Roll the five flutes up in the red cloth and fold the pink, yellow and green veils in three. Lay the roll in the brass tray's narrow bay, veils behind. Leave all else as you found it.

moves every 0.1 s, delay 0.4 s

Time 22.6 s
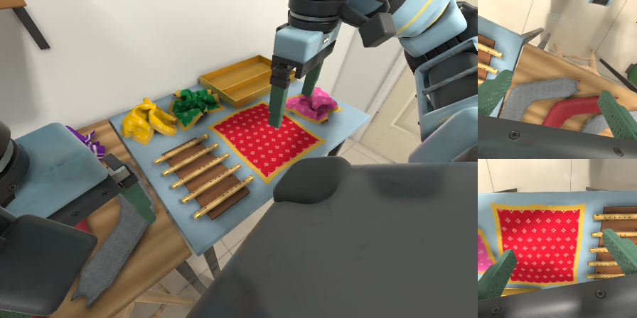C549 R523548327500600500438500422110e591530341 L464551262500600499437499422110e407518216 E448549

hold
B500499500
B500496499
B500492497
B500488495
B500485494
B500481494
B500478492
B500475491
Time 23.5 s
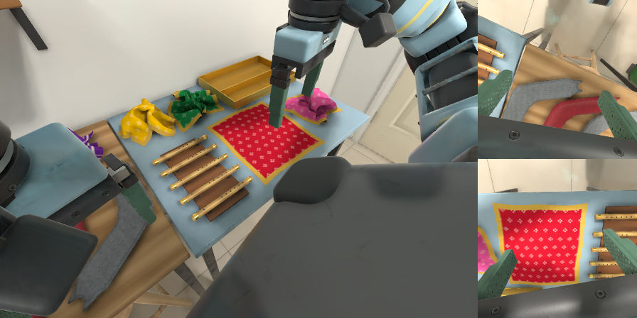C549 R523548327500600500438500422110e591530342 L464551262500600499437500422110e408518216 E448549

B500472490
B499469489
B499467488
B500465487
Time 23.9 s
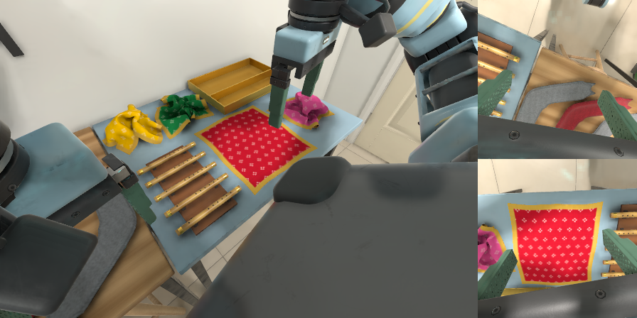C549 R523548327500600500438500422110e591530341 L464551262500600499437499422110e407518216 E448549

B500464487
B500463487
B499462487
B499461486
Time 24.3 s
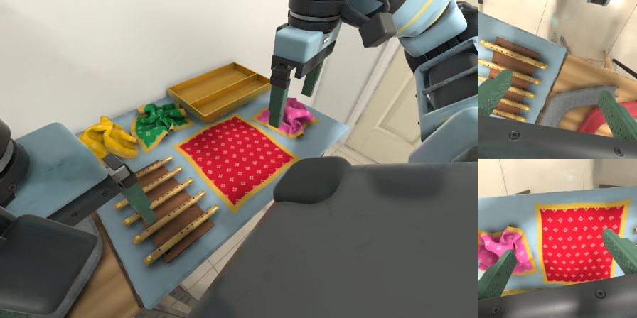C549 R523548327500600500438500422110e591530341 L464551262500600499437499422110e407518216 E448549

B499461486
B500462486
B500463487
B500464487
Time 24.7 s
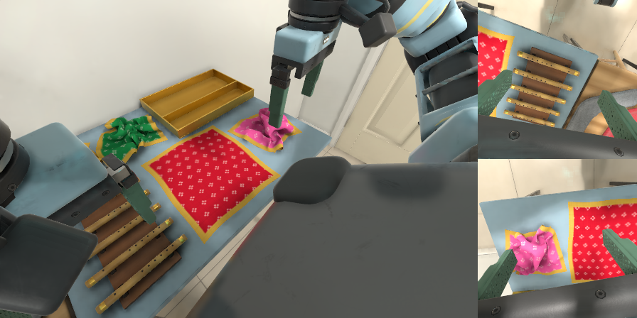C549 R523548327500600500438500422110e593530343 L464551262500600499437499422110e409518218 E448549

B500465487
B499467488
B499469489
B500472490
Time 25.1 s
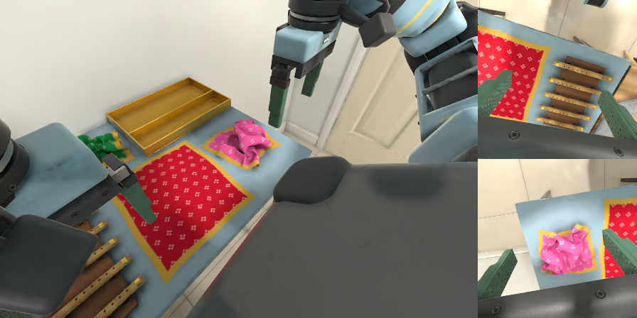C549 R523548327500600500438500422110e593530343 L464551262500600499437499422110e409518218 E448549

B500475491
B500478492
B500481493
B500485495
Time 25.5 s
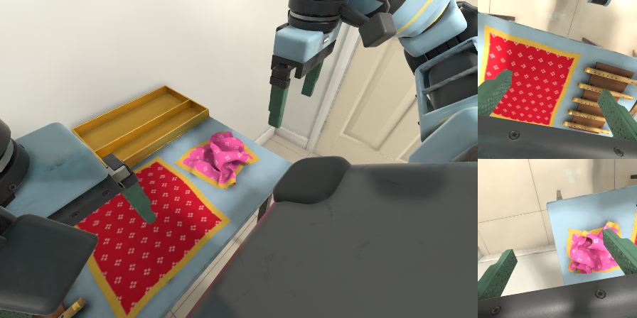C549 R523548327500600500438500422110e591530341 L464551262500600499437499422110e407518216 E448549

B500488496
B500492497
hold
hold
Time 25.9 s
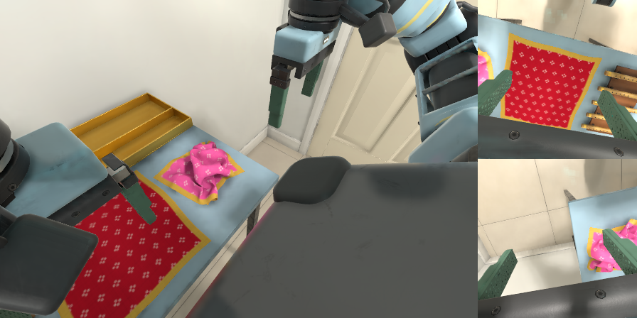C549 R523548327500600500438500422110e591530342 L464551262500600499437499422110e408518216 E448549

hold
hold
hold
E503500
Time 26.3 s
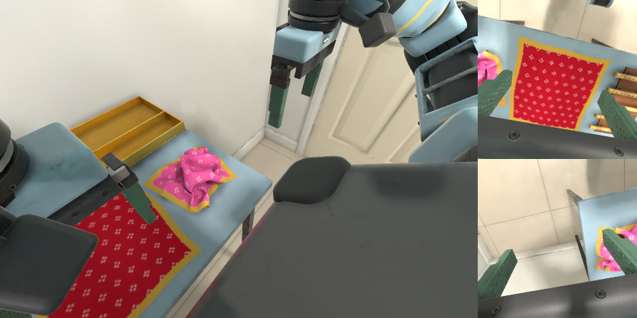C549 R523548327500600500438500422110e590530341 L464551262500600499437499422110e407518215 E448549

E520502
E549505
E584509
E613512
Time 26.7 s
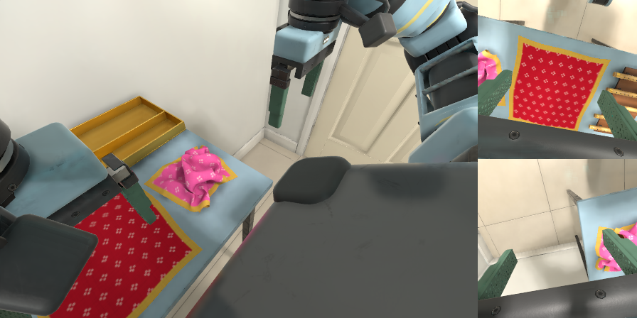C549 R523548327500600500438500422110e591530341 L464551262500600499437499422110e407518216 E448549

E630514
E631514
E617513
E590510
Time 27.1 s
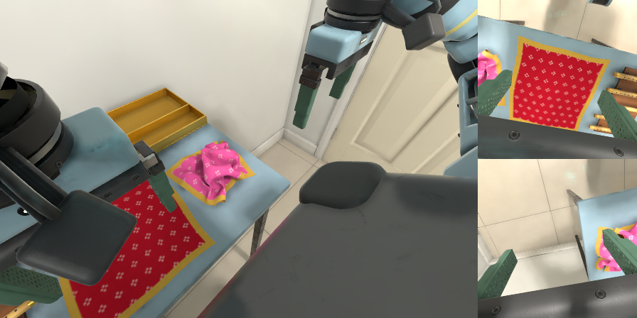C550 R539548322500600500426500433110e608529325 L470551268500600499425499434110e406518231 E458550

E554506
hold
hold
hold
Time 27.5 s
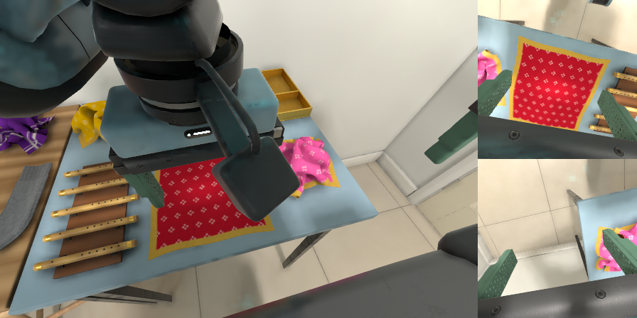C554 R581547288500600500402500482110e642528255 L494550279499600500402499482110e421517281 E489553

hold
hold
hold
L497500500500503500494e497497499
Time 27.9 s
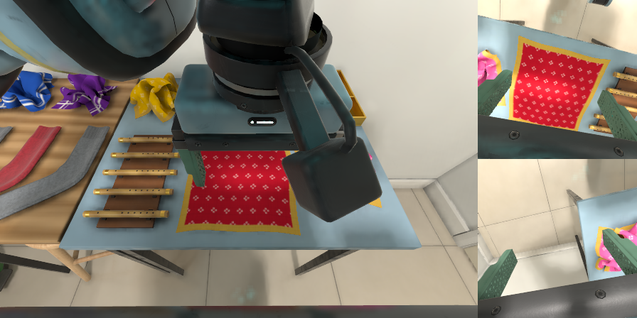C555 R590546273500600500400500500110e644528229 L503549279499600500400499501110e432516295 E500554

L494501501500507500488e492494498
L491501501500510500500e488491497
L489502500500512500494e485491497
L487503501500513500500e481489495
L486503501500514500494e480491495
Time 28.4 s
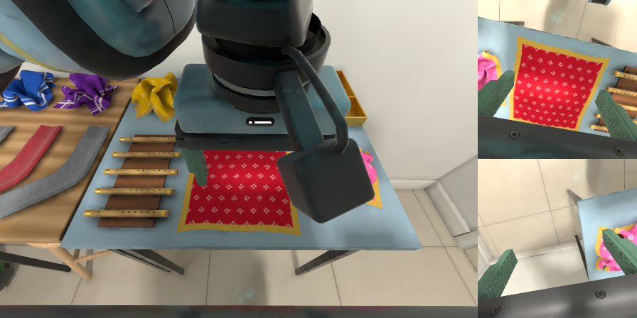C555 R591546272500600500400500501110e644528228 L503549279499600500400499504098e431516295 E500554

L484504501500515500500e481497496
L483505501500515500493e481500496
L482505501500516500500e481502496
L481506501500518500494
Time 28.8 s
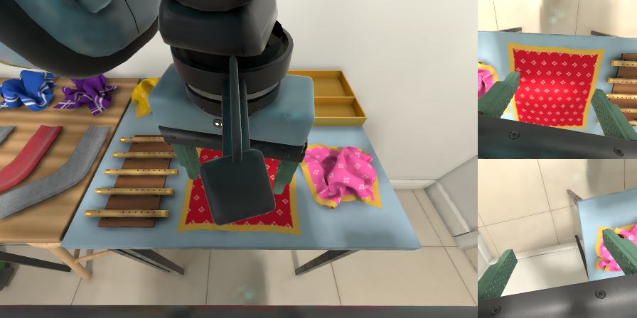C555 R591547272500600500400500501110e644528228 L498551280499600500403499522086e425512293 E500554

L480506501500518500500
L479507502500519500494e479506495
L479507501500519500500e478505493
L479508501500519500494
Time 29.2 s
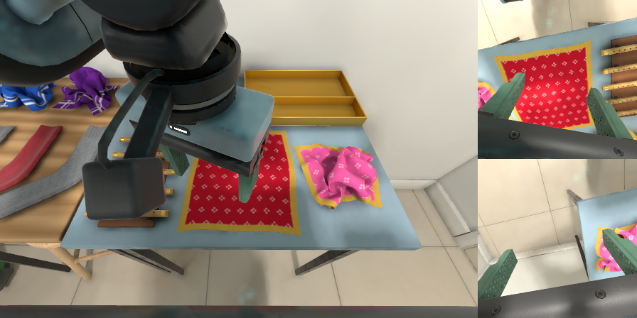C555 R591546272500600500400500501110e644528228 L489553280500600500412500548073e414513291 E500554

L478509501500519500500
L478509501500518501494
L478509501501518501500e478505490
L478510501501518500494e477498486
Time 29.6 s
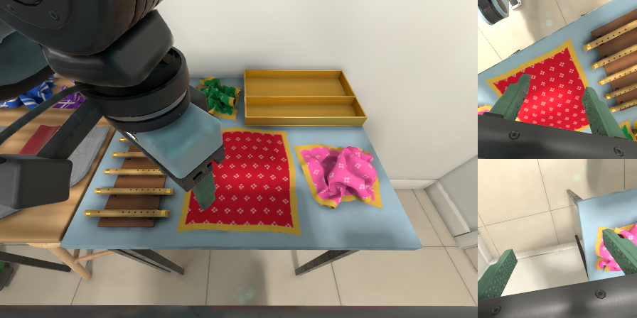C555 R591546272500600500400500501110e644528228 L480556281500600500430501571061e405517289 E500554

L479510500500517500500e475501486
L478511500500517500494
L477516501500518500500
L474522501500518501494
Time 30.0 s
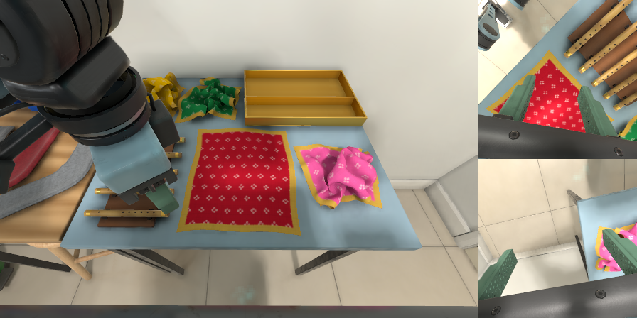C555 R591547272500600500400500501110e644528228 L472560281500600500449500586050e398520286 E500554

L473526500500518501500
L473527500500518500495
L477525500500515500500
L482520500500511501500
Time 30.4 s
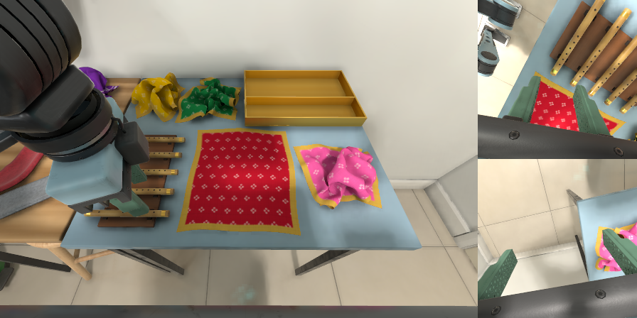C555 R591547272500600500400500501110e644528228 L460567281500600500477500597037e384526278 E500554

L491511500500506501500
hold
L500500500
hold
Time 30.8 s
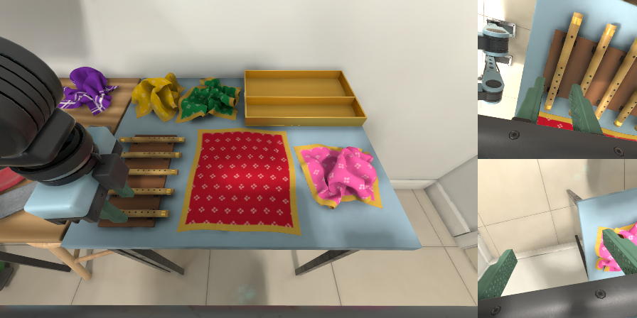C555 R591547272500600500400500501110e644528228 L451577281500600500497500600032e376532271 E500554

hold
L499502500
L499504499
L499505499
L499505499501500499500
L499505499
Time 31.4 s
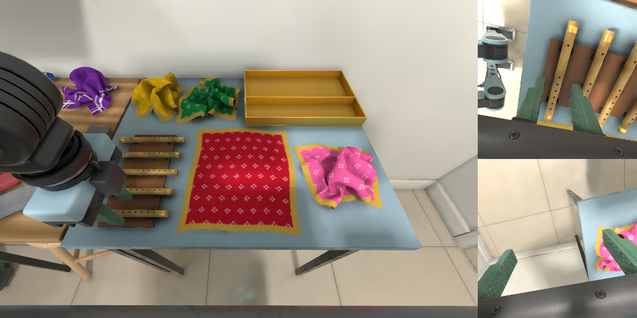C555 R591547272500600500400500501110e644528228 L450579281500600500501500600032e374534269 E500554

L499505499
L500505500
L500504500
L500503500
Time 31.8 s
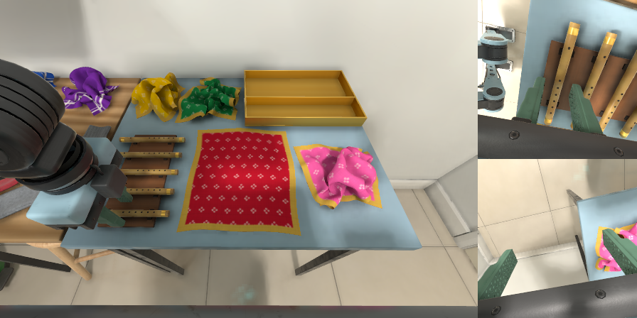C555 R591547272500600500400500501110e644528228 L449580281500600500501500600032e373535268 E500554

L500503500
L500504500
L500504500
L500503500
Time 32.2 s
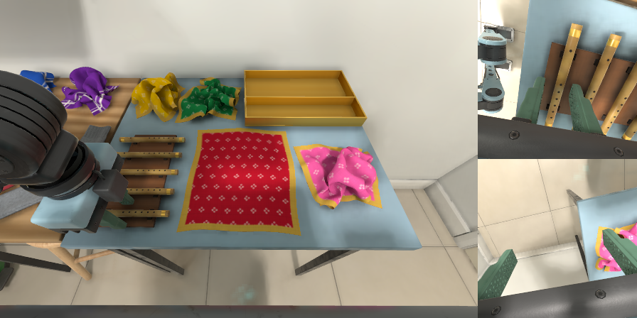C555 R591547272500600500400500501110e644528228 L449582281501600500501500600032e373536268 E500554

L500502500
L500502500
L500503500
L500503500
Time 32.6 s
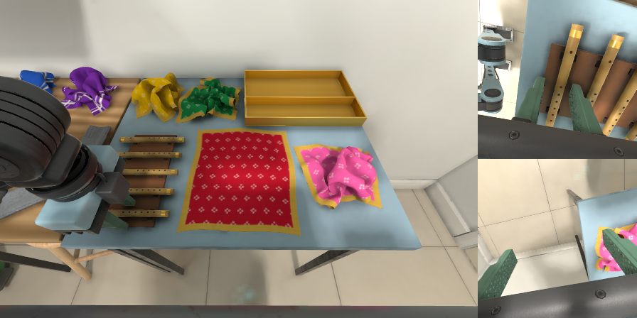C555 R591547272500600500400500501110e644528228 L449584281500600501501499600032e373537268 E500554

hold
L500501500
hold
L500500500
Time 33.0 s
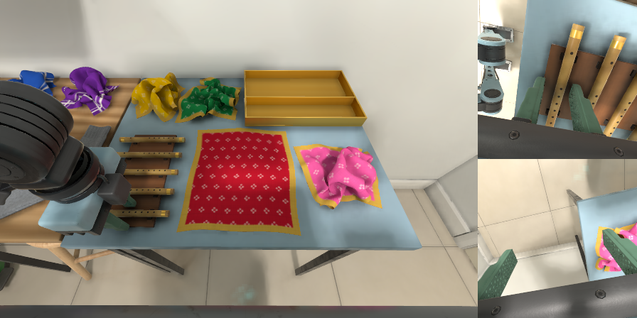C555 R591547272500600500400500501110e644528228 L449585281500600500501500600032e373537268 E500554

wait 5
L500499501500500501492
L500498501499500501485
L501498500
hold
hold
L500500500500500500495
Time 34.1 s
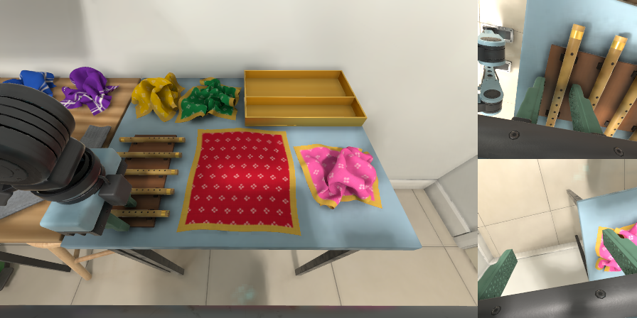C555 R591547272500600500400500501110e644528228 L449585281500600500501500600027e373537268 E500554

hold
L500500500500500500496
hold
hold
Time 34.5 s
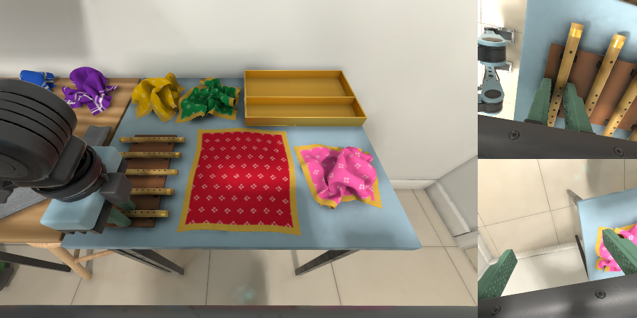C555 R591547272500600500400500501110e644528228 L449585281500600500501500600017e374537268 E500554

hold
hold
hold
L500494500
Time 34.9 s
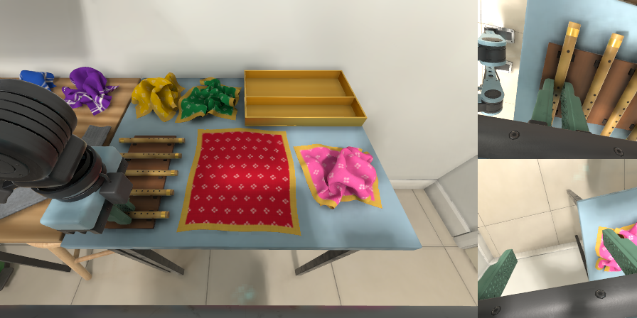C555 R591547272500600500400500501110e644528228 L449585281500600500501500600011e374537268 E500554

L501487500
L502484500
L503484501
L510486503
L519489505
L531491509
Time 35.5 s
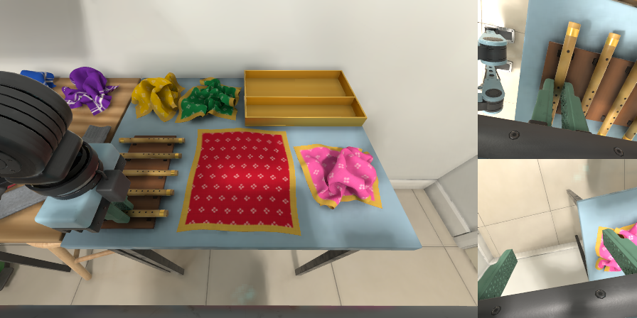C555 R591547272500600500400500501110e644528228 L449582281500600500501500600011e374536269 E500554

L540493512
L544494513e543494531
L545496513e543493527
L545499512e542495523
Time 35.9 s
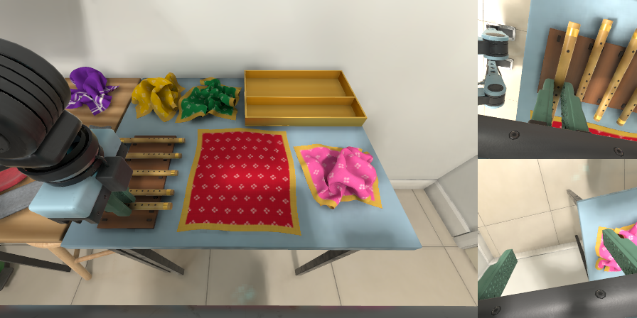C555 R591547272500600500400500501110e644528228 L454576282499600500501500600011e378533274 E500554

L544503511
L544506510
L543508509
L536509508
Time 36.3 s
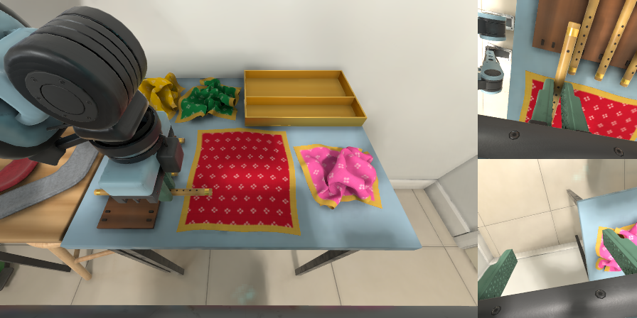C555 R591547272500600500400500501110e644528228 L472574287499600500501500600011e396531287 E500554

L527510507
L517512504
L509512502
L505511501
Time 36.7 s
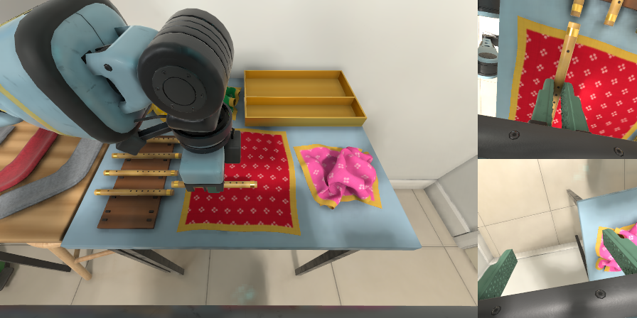C555 R591547272500600500400500501110e644528228 L493576292499600500501500600011e419532295 E500554

L503510501
L501506501
L500502500
L500500500
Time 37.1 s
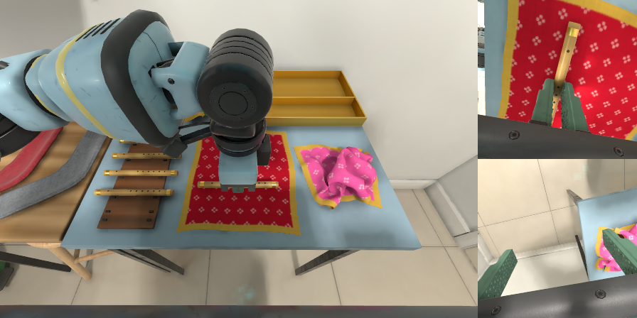C555 R591547272500600500400500501110e644528228 L500581294499600500501500600011e423535296 E500554

hold
hold
L500501500
hold
L500502500
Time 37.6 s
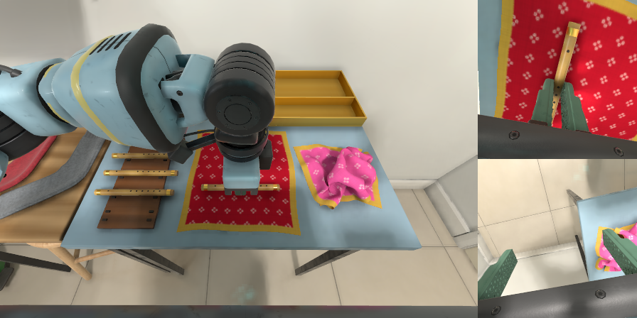C555 R591547272500600500400500501110e644528228 L500584294499600500501500600011e424536296 E500554

L500502500
L500502500
L500503500
L500503500
L500503500
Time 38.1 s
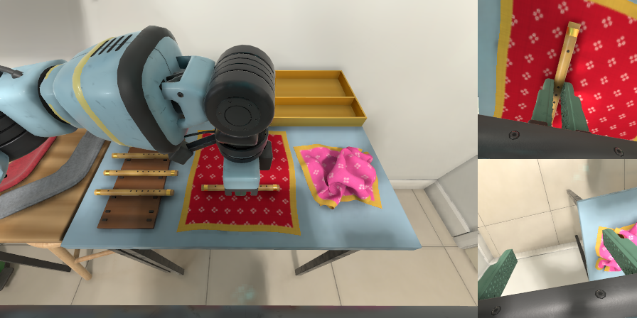C555 R591547272500600500400500501110e644528228 L500584294499600500501500600011e424536296 E500554

L500503500500500499500
L500503500
L500502500
L500502500
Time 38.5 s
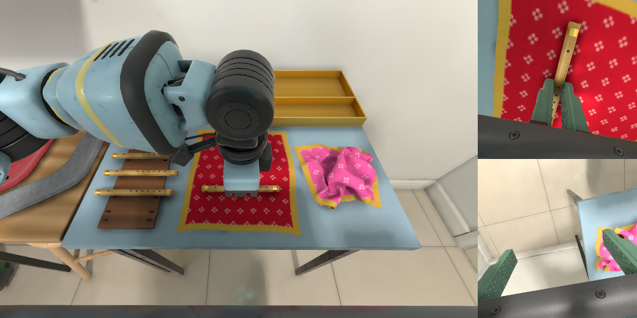C555 R591547272500600500400500501110e644528228 L500585294499600500501500600011e424537296 E500554

L500502500
L500500500
hold
hold
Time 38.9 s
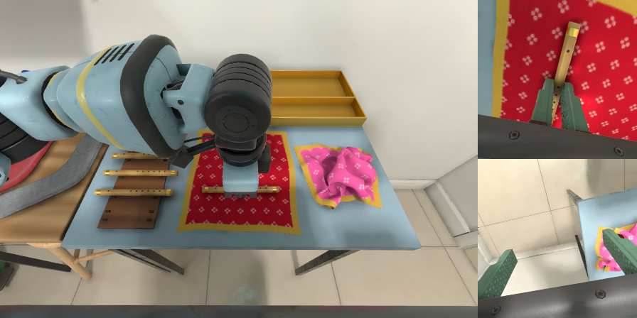C555 R591547272500600500400500501110e644528228 L500586294500600500501500600011e423537296 E500554

hold
hold
hold
L500500500500500500510
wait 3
L500499500
L500496500
L500493500
